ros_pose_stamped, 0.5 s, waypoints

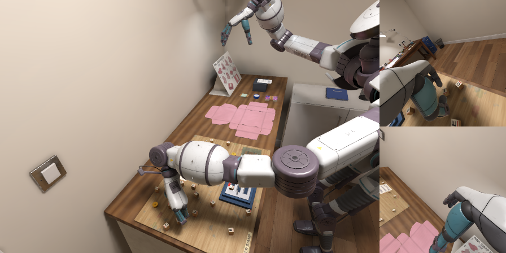R 619 -311 1376, 0 0 -100, 100 0 0, 119, tips 21 -14 152, 30 130 154, 6 130 155. L 830 467 910, 0 0 -100, 63 -77 0, 15, tips 24 -33 133, 26 -83 136, 9 -54 92. Base. Camera 642 915 1644, 19 -81 -56, -98 -18 -8
right_pose: {position: {x: 0.6189, y: -0.3107, z: 1.3757}, orientation: {x: 0.707, y: 0.707, z: 0.001, w: 0.001}}
right_gripper: {position: 0.1190}
right_thumb: {thumb_x: 0.0213, thumb_y: -0.0136, thumb_z: 0.1519}
right_index: {index_x: 0.0300, index_y: 0.1296, index_z: 0.1536}
right_middle: {middle_x: 0.0057, middle_y: 0.1302, middle_z: 0.1545}
left_pose: {position: {x: 0.8300, y: 0.4674, z: 0.9095}, orientation: {x: -0.942, y: -0.336, z: -0.002, w: 0.001}}
left_gripper: {position: 0.0150}
left_thumb: {thumb_x: 0.0240, thumb_y: -0.0333, thumb_z: 0.1334}
left_index: {index_x: 0.0255, index_y: -0.0831, index_z: 0.1358}
left_middle: {middle_x: 0.0086, middle_y: -0.0543, middle_z: 0.0924}
base: {forward: 0.0000, left: 0.0000, turn_left: 0.000}

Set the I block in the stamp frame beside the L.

right_pose: {position: {x: 0.6197, y: -0.3109, z: 1.3752}, orientation: {x: 0.707, y: 0.707, z: 0.001, w: 0.001}}
left_pose: {position: {x: 0.8320, y: 0.4666, z: 0.9079}, orientation: {x: -0.942, y: -0.335, z: -0.002, w: 0.001}}
left_gripper: {position: 0.0153}
left_thumb: {thumb_x: 0.0240, thumb_y: -0.0332, thumb_z: 0.1333}
left_middle: {middle_x: 0.0086, middle_y: -0.0543, middle_z: 0.0925}
